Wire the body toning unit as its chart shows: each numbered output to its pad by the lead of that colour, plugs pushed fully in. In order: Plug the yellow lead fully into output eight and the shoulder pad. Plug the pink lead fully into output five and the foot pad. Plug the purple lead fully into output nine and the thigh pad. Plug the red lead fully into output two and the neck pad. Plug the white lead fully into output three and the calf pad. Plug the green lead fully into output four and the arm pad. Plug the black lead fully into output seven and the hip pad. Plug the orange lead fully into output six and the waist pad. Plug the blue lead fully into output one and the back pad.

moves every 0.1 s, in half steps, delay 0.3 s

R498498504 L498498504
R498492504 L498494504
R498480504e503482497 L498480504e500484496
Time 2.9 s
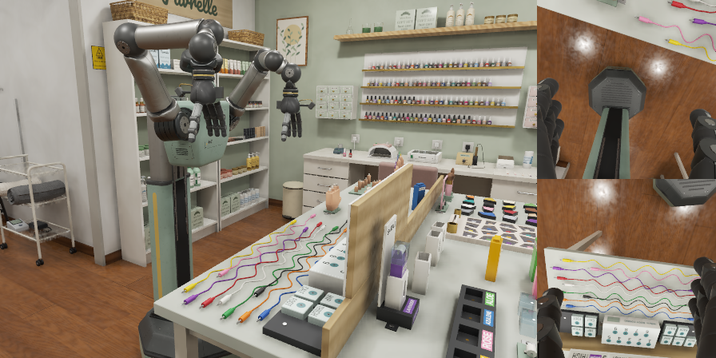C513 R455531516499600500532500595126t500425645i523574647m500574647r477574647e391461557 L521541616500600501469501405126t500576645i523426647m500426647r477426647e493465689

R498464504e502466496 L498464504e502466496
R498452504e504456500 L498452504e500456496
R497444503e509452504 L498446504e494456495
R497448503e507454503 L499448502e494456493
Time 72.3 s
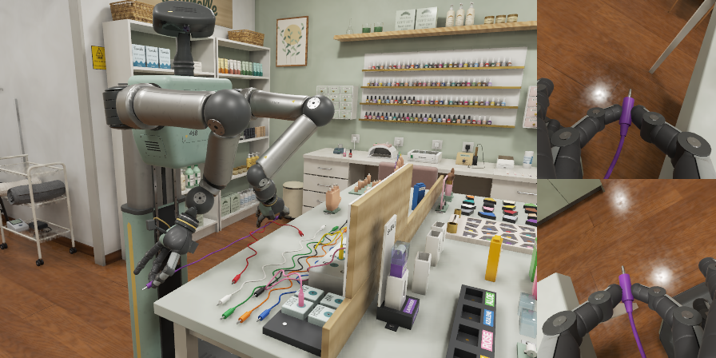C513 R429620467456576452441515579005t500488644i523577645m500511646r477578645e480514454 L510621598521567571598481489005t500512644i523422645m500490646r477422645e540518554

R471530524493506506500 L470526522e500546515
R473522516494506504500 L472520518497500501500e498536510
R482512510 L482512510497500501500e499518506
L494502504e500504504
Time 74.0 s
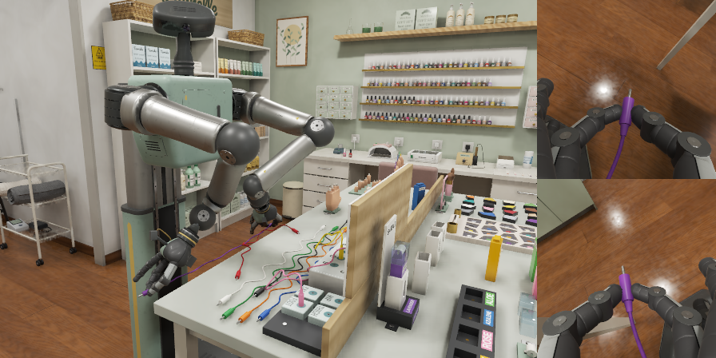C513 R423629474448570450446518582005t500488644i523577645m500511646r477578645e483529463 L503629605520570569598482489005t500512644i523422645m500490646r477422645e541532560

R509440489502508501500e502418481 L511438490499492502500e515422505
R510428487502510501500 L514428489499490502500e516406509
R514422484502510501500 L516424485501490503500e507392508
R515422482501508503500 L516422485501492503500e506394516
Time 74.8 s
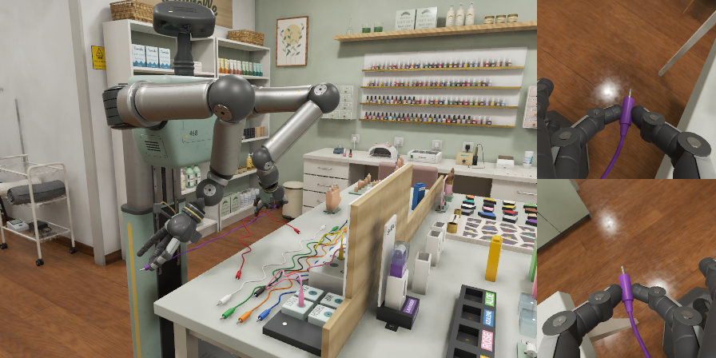C513 R428605469442570458454515588005t500488644i523577645m500511646r477578645e478499453 L508604600511570570599485499005t500512644i523422645m500490646r477422645e545499563

R519430478501506503500 L520428481502494501500
R522432475500504500500e453420492 L522434477502496501500e473416521
R525436474500504500500e460412515 L525438474502496501500e461412509
R526438472t500523488m500463475e461416522 L529438471e463424514
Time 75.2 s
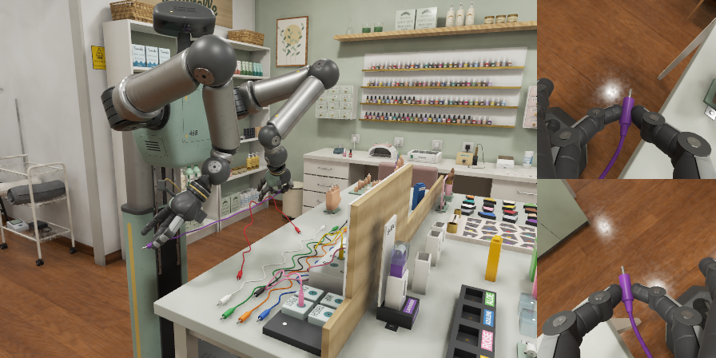C513 R432588465440570462459514590005t500488644i523577645m500511646r477578645e468481447 L512588595507570571599485505005t500512644i523422645m500490646r477422645e544481572

R528444473e464438516 L528444473e471446515
R530448472 L530448472e463444505
R531450470e473456516 L533450471e454442494
R529454469e480450535 L531452470e459452494
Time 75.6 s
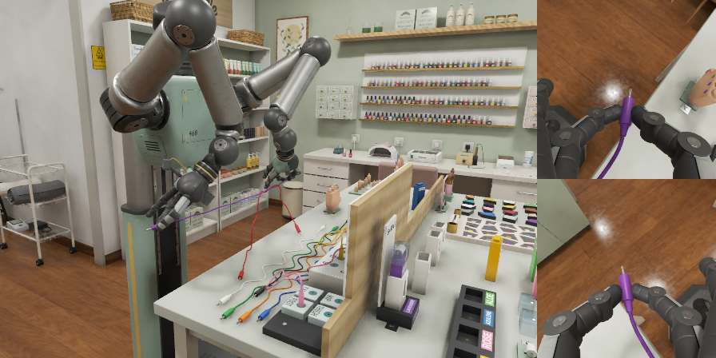C513 R438575459439570463461514591005t500488644i523577645m500511646r477578645e458464450 L518575589505570571599486506005t500512644i523422645m500490646r477422645e536465576

R529458471e485456537 L529458471
R530460474 L531462475
R530462474 L531464475e468474488
R530464472 L530466474e455468477
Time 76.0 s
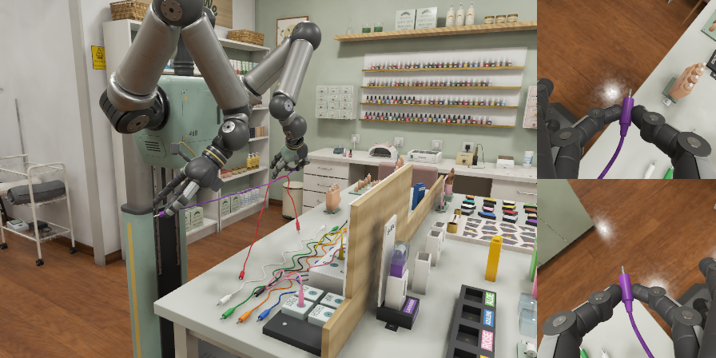C513 R446565452439570463461514591005t500488644i523577645m500511646r477578645e453453455 L525565582505570571599486506005t500512644i523422645m500490646r477422645e527454575

R527466475 L527466475e461474480
R521466479 L523464480
R517462486 L517462488
R512460492 L514462493
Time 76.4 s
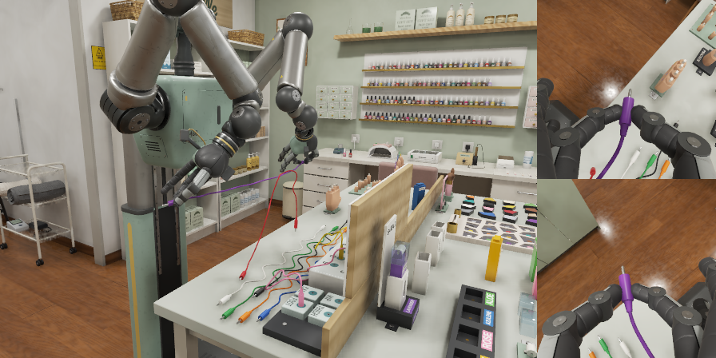C513 R452557446439570463461514591005t500488644i523577645m500511646r477578645e450449458 L532557576505570571599486507005t500512644i523422645m500490646r477422645e520448572

R506462496 L508462497
R503464497 L505464498e468478494
R500480500 L500480500e474486490
hold
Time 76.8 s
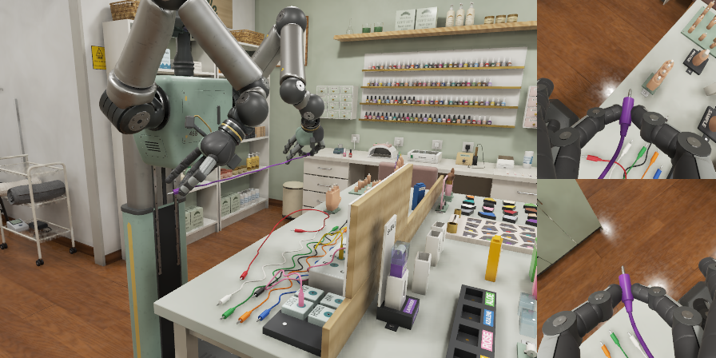C513 R456549443439570463461514591005t500488644i523577645m500511646r477578645e447445462 L536549574505570571599486507005t500512644i523422645m500490646r477422645e515444573

L499500502
hold
R499498502
hold
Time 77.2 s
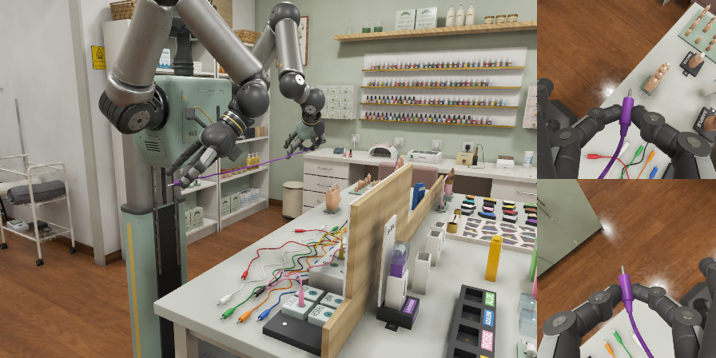C513 R456547443439570463461514591005t500488644i523577645m500511646r477578645e446444463 L536547573505570571599486507005t500512644i523422645m500490646r477422645e511442572

L497498503
L497498503
hold
hold
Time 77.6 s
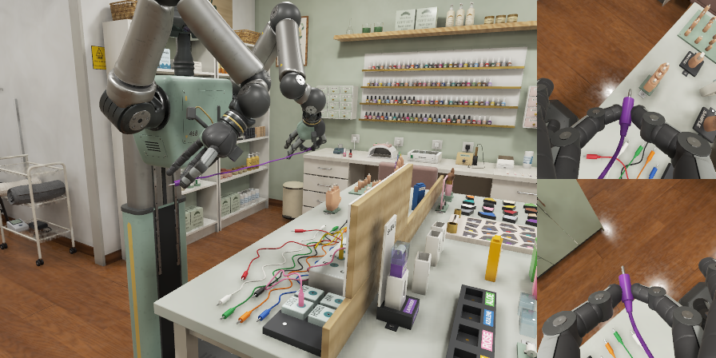C513 R456546443439570463461514591005t500488644i523577645m500511646r477578645e446444463 L536547574505570571599486507005t500512644i523422645m500490646r477422645e511442572

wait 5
R500500500501500498500 L498500499498500499500
R512508497504502491500 L500506485491500500500
R526518492507504481500 L500510467483502503500
R538526489510504474500 L501518445476502504500
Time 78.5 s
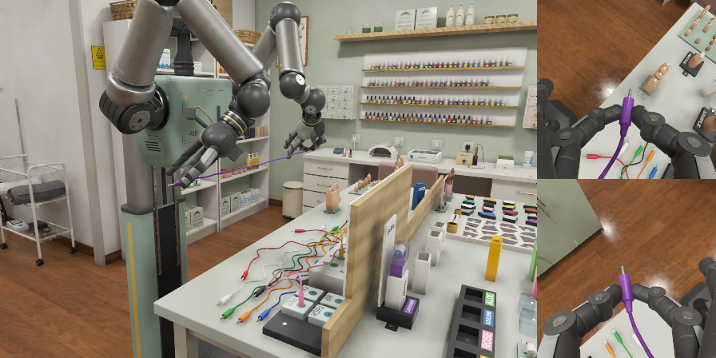C513 R456547443439570463461514591005t500488644i523577645m500511646r477578645e446444463 L536547573505570571599486507005t500512644i523422645m500490646r477422645e511442572

R544530485512506470500 L503522431469500506500
R547532484512506470500 L504524425464500506500
R547532484512506468500 L504526425464502506500e542522533
R546532486512506468500 L504526425465502504500e551532532
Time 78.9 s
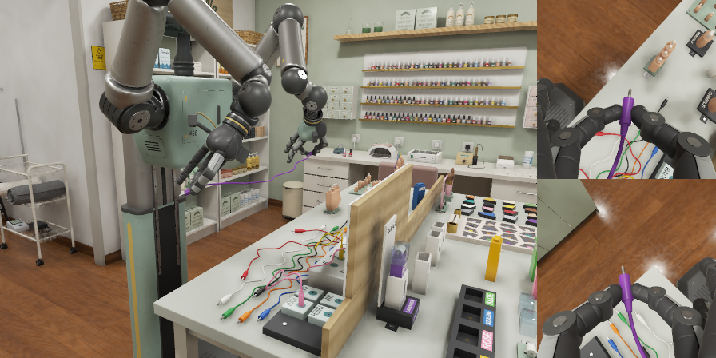C513 R464552440451582470467514593005t500488644i523577645m500511646r477578645e441446455 L537551562504581558599490508005t500512644i523422645m500490646r477422645e516443577

R546534486513506466500e464536439 L504526425463502505500e559542534
R548534487513504466500e461554427 L504526425463502505500e559546534
R546532486513506466500e460566424 L504526425463502505500
R544532485512506468500e461564436 L505526426464502506500
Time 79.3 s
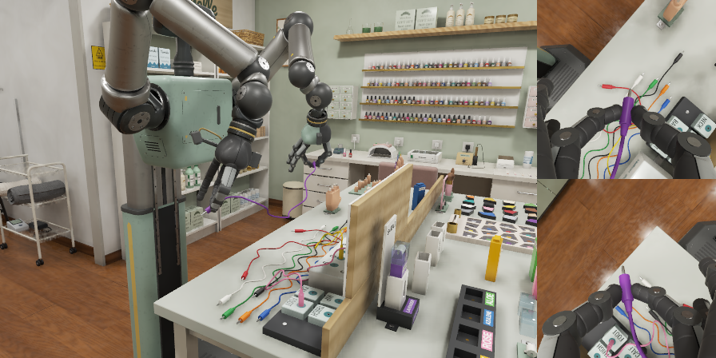C513 R475560437471594480474512596005t500488644i523577645m500511646r477578645e433452443 L538557544501594535600496508005t500512644i523422645m500490646r477422645e526450584

R545532483512506468500e461570440 L504526425464500506500
R546532486512506468500e460578442 L504526425464500506500
R546534486512506468500e461582447 L505528427463502505500
R549532485511506467500e464582455 L505528427463502505500
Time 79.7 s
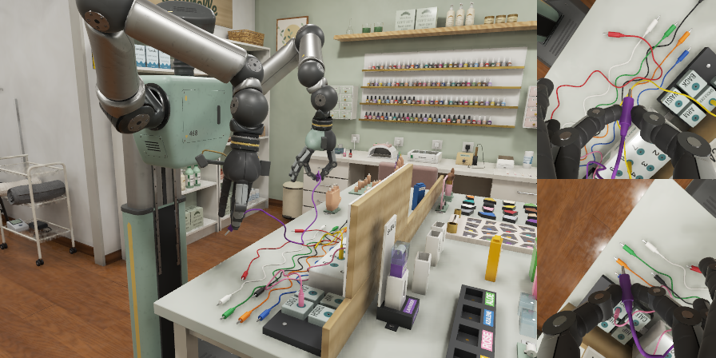C513 R486568433493599490481508598005t500488644i523577645m500511646r477578645e424466428 L539564527497600509600502508005t500512644i523422645m500490646r477422645e535458589

R551530484511506467500e466582463 L505528423463502505500
R554528483512506468500 L506526419463502505500
R558526483513506466500 L505526417464502506500
R566522482513506466500 L506522410464502506500
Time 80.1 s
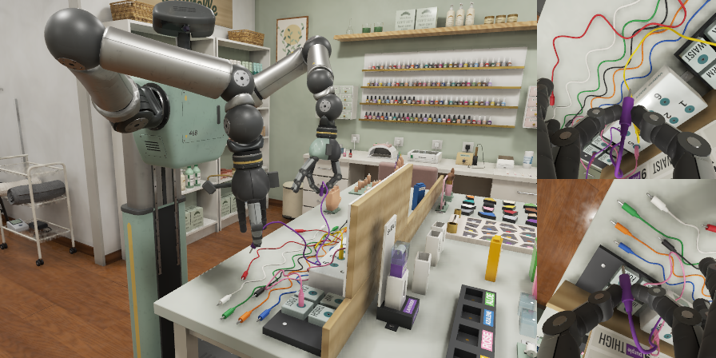C513 R498576430517599499487503599005t500488644i523577645m500511646r477578645e416484418 L540570509493598482600508505005t500512644i523422645m500490646r477422645e542467591

R573516480512506468500 L507518408465502504500
R581510478512506468500 L506512406470502504500
R582508478512504468500e517530497 L505510408474502504500e508544458
R572520482510504474500 L502520419477500503500e506544459
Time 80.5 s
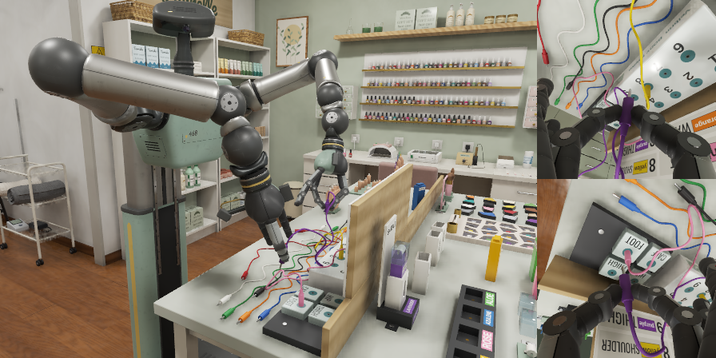C513 R513581425539592507492496600005t500488644i523577645m500511646r477578645e412493415 L542575488489590458599513501005t500512644i523422645m500490646r477422645e547479589

R552536488507502481500 L501536441482500501500
R528550497503502488500 L501550470488500501500
R509556504 L500558491
R501550507 L498554504
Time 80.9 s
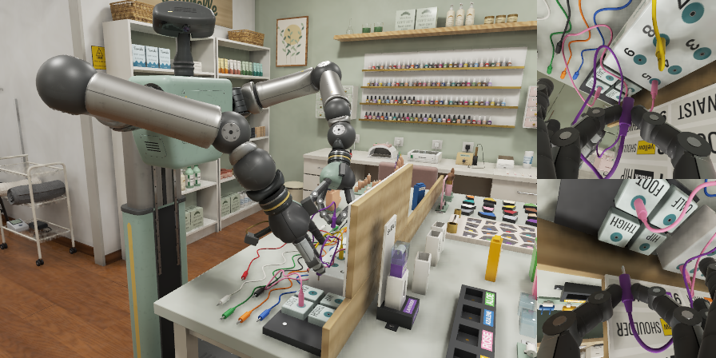C513 R528587420556582512494490599005t500488644i523577645m500511646r477578645e416500414 L543580470487582444599515498005t500512644i523422645m500490646r477422645e549489580

R500540504 L498542504
R498524504 L498524504
hold
hold
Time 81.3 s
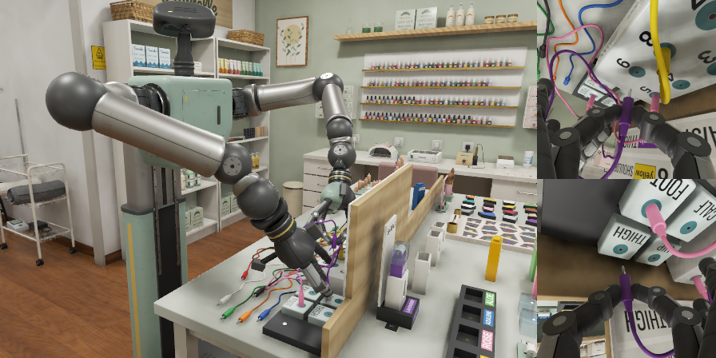C513 R530598420557581512494489599005t500488644i523577645m500511646r477578645e419506414 L543591469486580442599515498005t500512644i523422645m500490646r477422645e550497578

hold
hold
hold
R501496503 L501498503
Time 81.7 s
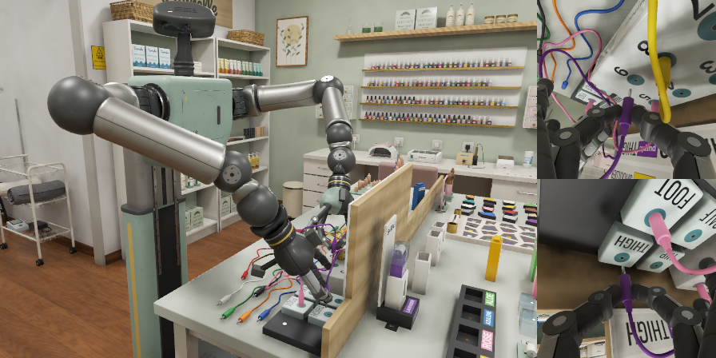C513 R529599420558581512494489599005t500488644i523577645m500511646r477578645e419507414 L543593469486580442599515498005t500512644i523422645m500490646r477422645e550498578

hold
hold
R498498504
hold
R498500504
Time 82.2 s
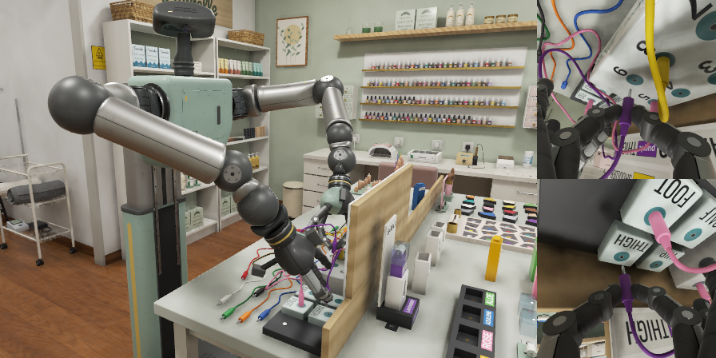C513 R530599420557581512494489599005t500488644i523577645m500511646r477578645e419506414 L543593469486581442599515498005t500512644i523422645m500490646r477422645e550498578

R500508504498500499500 L499506502501500494500
R500516504496500500500 L499516502501500489500
R503516503 L498516499
R507512503497500501500 L500512496500500496500
R509508504t500524487m500464477 L501510494
R507506503 L500508496e496504485
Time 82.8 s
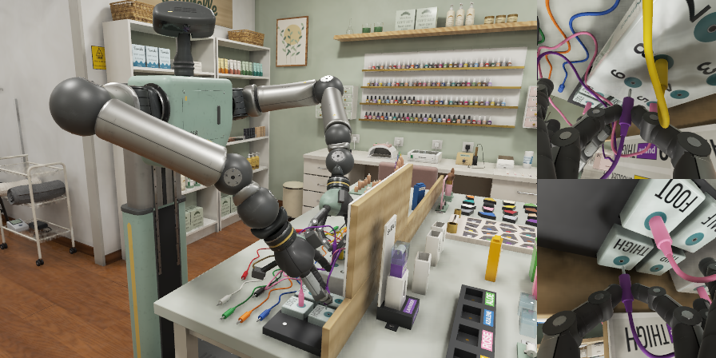C513 R530602420557581511494491599005t500488644i523578645m500511646r477578645e420508414 L543595468490581443599511498005t500512644i523422645m500490646r477422645e550499576

R504504502 L499504497
hold
R498504504 L498504504
R498508504 L500508504
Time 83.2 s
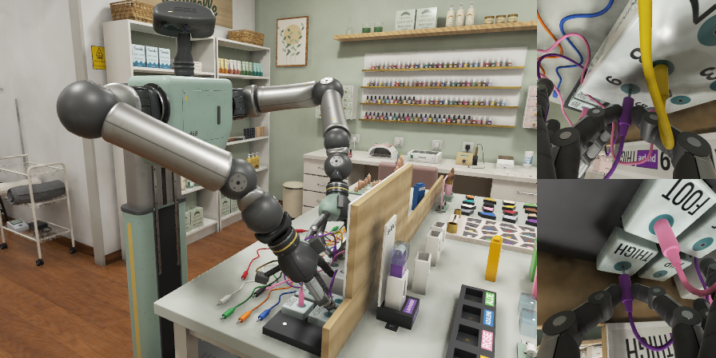C513 R532604421557582510494492599005t500488644i523578645m500511646r477578645e423509415 L543597467491582443600509498005t500512644i523422645m500490646r477422645e549499574

R497512503 L500512504
R497514503 L500514504
hold
R499508502 L500508504
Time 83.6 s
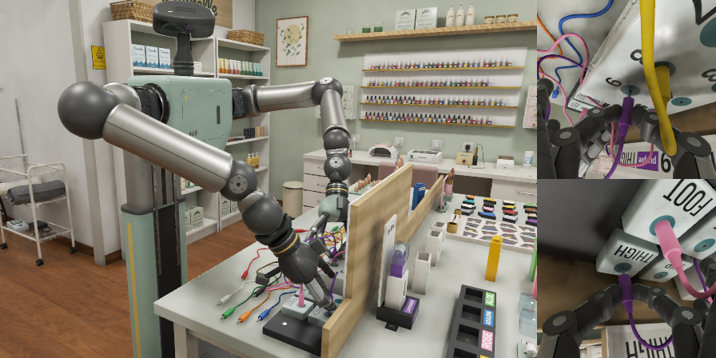C513 R531604421557581510494492600005t500488644i523578645m500511646r477578645e423509415 L543598467491581442600509498005t500512644i523422645m500490646r477422645e549500574

hold
hold
hold
Lm500533479
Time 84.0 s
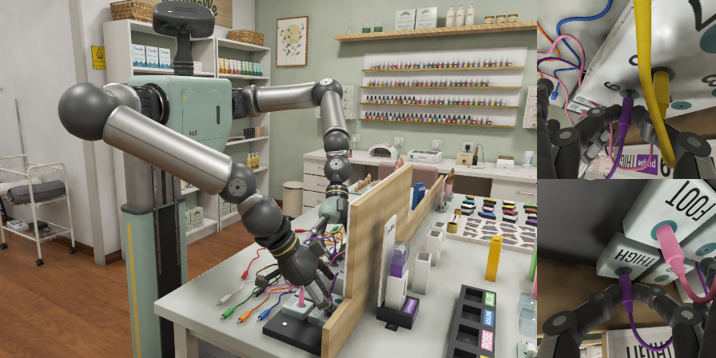C513 R531605421557581510494492600005t500488644i523578645m500511646r477578645e423510415 L543599467491581442600509498005t500512644i523422645m500490646r477422645e549501574

Rt500521490i500503499m500468481r500503499 Lt500489495m500517492
R498502504t500510495i500513493m500483491r500512493 L499502502t500501500m500501500
R498494504t500498500i500516491m500499499r500518490e506492501 L499492502m500499500e500506496
R501484503t500495501i500518489m500504500r500514492e504488502 L499482502t500501500e499488502
R501476503t500495501i500515489m500505500r500513491e502488501 L499472502
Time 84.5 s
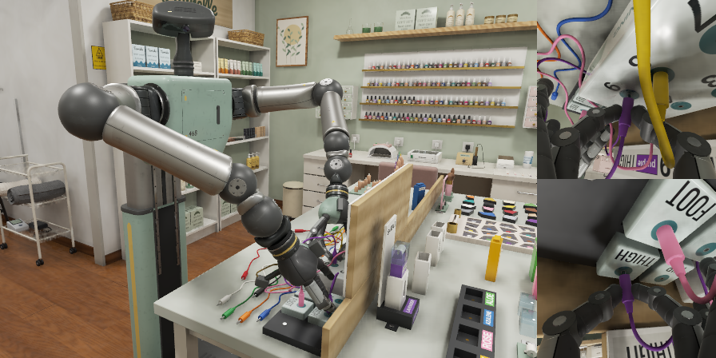C513 R531605421557581510494492600005t500488644i523579644m500511646r477579645e423509415 L543599467491581442600509498006t500512644i523422645m500489646r477422645e549501574

R500472504t500495501r500508493 L498468504t500501500m500500499
R498482505t500497501r500507494 L498480505
Rt500499500i500504496m500500501 Li500497498m500499500r500497499
R499498502i500504496 Lt500501500i500487493m500498500r500487493
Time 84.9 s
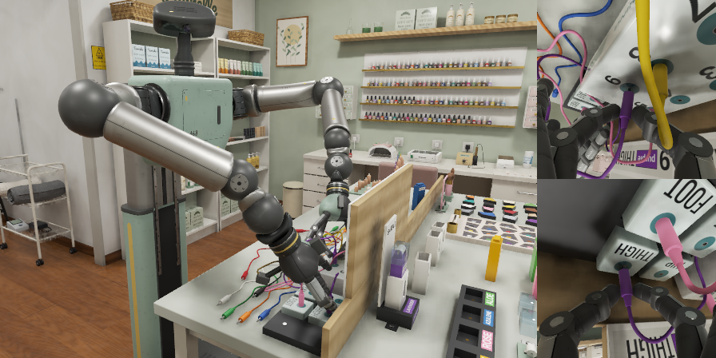C513 R532603420557582510494492599012t500484644i523598633m500514646r477595635e422507415 L544596467491581443600509498010t500514644i523422645m500487646r477422645e549498574

Rt500502500i500503497m500499500r500501499 Lt500500501i500476484m500500501r500475484
Rt500505500i500503497m500496500 Lt500497501m500503501
Rm500494500
Rt500505500 Lt500495500m500505500
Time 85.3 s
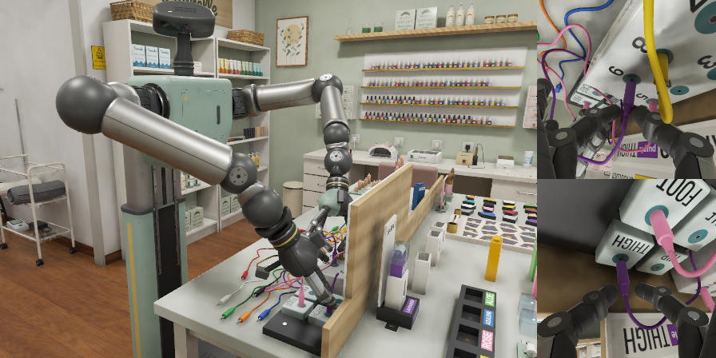C513 R531601421557582510494492599016t500482645i523599632m500516647r477602630e422506415 L543594467491581443600509498011t500515644i523415642m500486646r477416642e549497575

Rt500505500m500494500 Lt500495500m500505500
Rt500505500m500494500 Lt500495500m500505500
Rt500503500m500494500 Lt500497498m500506497
Rt500505497i500503497m500490495r500499501 Lt500491495i500504503m500515492r500503502
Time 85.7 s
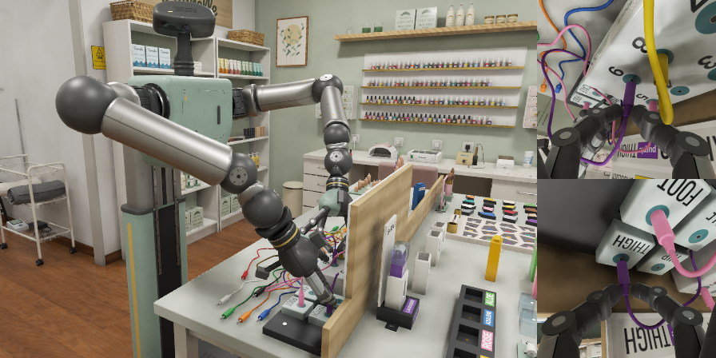C513 R531601421557582510494492600006t500487645i523599633m500511647r477602629e422506415 L543594467491581443600509498005t500512645i523398630m500490647r477398629e549497575

Rt500511494i500500499m500481489r500494505 Lt500483492i500506505m500526486r500506505
Rt500519491i500497503m500472484 Lt500481491i500506505m500527485r500506505
R499500502i500495504r500494505 Li500506505m500526486r500506505
R497506503i500495504r500494505 L498506504i500506505r500506505
